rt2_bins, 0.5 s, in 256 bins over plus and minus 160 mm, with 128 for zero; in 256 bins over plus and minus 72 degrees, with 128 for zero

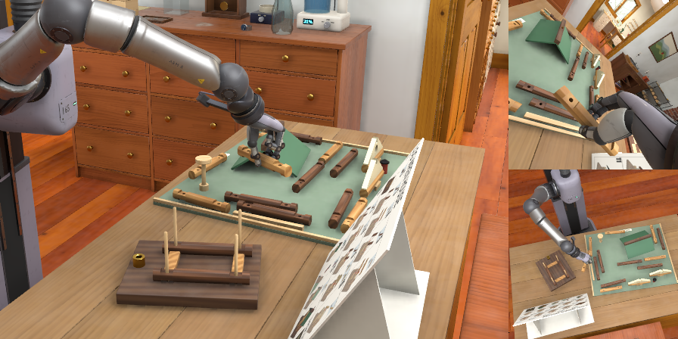R 579 -96 164, 0 0 -100, 65 76 0, 15, tips 12 26 105, 20 54 105, 5 54 105, -8 36 47. Base. Camera 766 -1297 643, -16 91 -38, 98 18 2

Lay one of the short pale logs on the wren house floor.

0 125 129 130 128 128 128 252 128 128 128 128 128 128 128 128 128 128 128 128 79 174 109
